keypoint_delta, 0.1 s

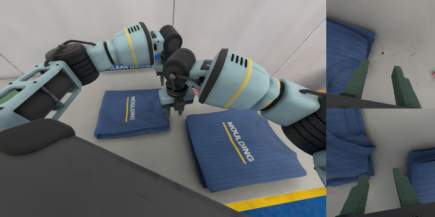R 45 368 262, 1 100 1, 98 -1 21, 38. L 19 365 455, -2 99 12, 98 -1 22, 37. Base. Head 22 52. Camera 1255, 0 79 61, 100 0 0

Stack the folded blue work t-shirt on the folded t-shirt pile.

R495501497504501495500499508 L497501503499500502494500487
